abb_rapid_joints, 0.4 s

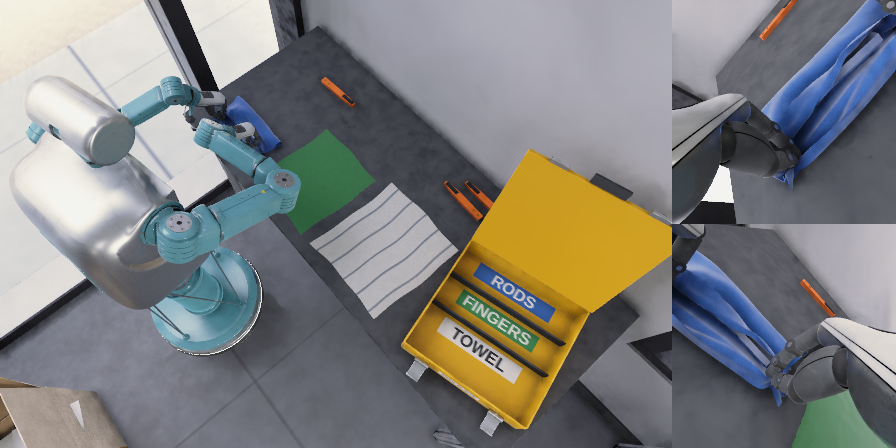R joints 74 15 -87 111 29 -101 96, 457 -8 51, 0 -1 -100, 99 -12 0, 0, tips 16 48 121, 27 52 124, 4 53 124. L joints 29 28 -29 115 24 -83 22, 495 173 15, -3 1 -100, -96 27 3, 0, tips 15 -45 124, 22 -49 125, 5 -45 125. Torso joints 264. Base. Camera 35 -796 1339, 27 28 -92, 63 -77 -4
T_ROB_R: MoveAbsJ [73.7,14.6,-87.3,110.9,28.6,-101.1,95.8], vmax, fine, tool0;
T_ROB_R: g_MoveTo 0.0;
T_ROB_R: Set_thumb [15.8,47.9,121.5];
T_ROB_R: Set_index [26.6,51.8,124.1];
T_ROB_R: Set_middle [3.5,52.5,123.8];
T_ROB_L: MoveAbsJ [29.3,28.1,-28.9,115.0,23.8,-82.8,22.4], vmax, fine, tool0;
T_ROB_L: g_MoveTo 0.0;
T_ROB_L: Set_thumb [14.6,-44.7,123.8];
T_ROB_L: Set_index [21.8,-49.1,125.1];
T_ROB_L: Set_middle [4.6,-45.3,124.6];
Set_torso [264.2];
Set_base [0.0,0.0,0.0];

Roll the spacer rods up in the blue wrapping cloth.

T_ROB_R: MoveAbsJ [73.7,14.7,-87.3,111.0,28.6,-101.1,95.8], vmax, fine, tool0;
T_ROB_R: Set_thumb [18.8,67.7,110.6];
T_ROB_R: Set_index [19.9,37.9,117.0];
T_ROB_R: Set_middle [4.5,46.4,120.5];
T_ROB_L: MoveAbsJ [30.3,28.2,-28.7,115.5,24.7,-84.4,22.3], vmax, fine, tool0;
T_ROB_L: Set_thumb [18.9,-72.1,110.0];
T_ROB_L: Set_index [18.7,-30.4,115.6];
T_ROB_L: Set_middle [5.1,-36.8,119.7];
Set_base [0.1,0.0,0.0];
